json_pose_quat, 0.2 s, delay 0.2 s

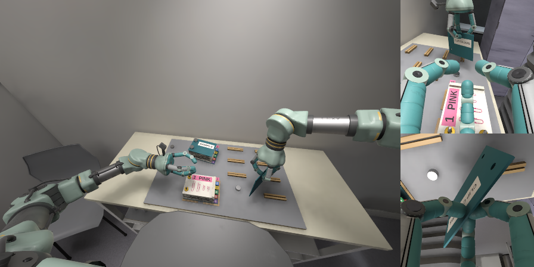R 431 -197 139, -20 0 -98, -63 -77 13, 0, tips 0 -10 132, 6 5 131, -5 5 132. L 413 88 170, 0 -100 0, -77 0 64, 25, tips 0 21 147, 18 -10 146, -18 -10 146. Base. Camera 109 13 628, 74 11 -67, 15 -99 0
{"right": {"position": [0.431, -0.197, 0.139], "rotation": [0.035, 0.935, -0.338, -0.097], "gripper": 0.000, "thumb": [0.000, -0.010, 0.132], "index": [0.006, 0.005, 0.131], "middle": [-0.005, 0.005, 0.132]}, "left": {"position": [0.413, 0.088, 0.170], "rotation": [0.640, 0.641, -0.300, 0.300], "gripper": 0.025, "thumb": [0.000, 0.021, 0.147], "index": [0.018, -0.010, 0.146], "middle": [-0.018, -0.010, 0.146]}, "base": [0.000, 0.000, 0.000]}

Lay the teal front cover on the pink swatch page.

{"right": {"position": [0.432, -0.142, 0.157], "rotation": [-0.004, 0.985, 0.016, -0.172], "gripper": 0.013, "thumb": [0.000, 0.008, 0.117], "index": [-0.015, -0.009, 0.109], "middle": [0.016, -0.009, 0.107]}, "left": {"thumb": [0.000, 0.020, 0.147]}}
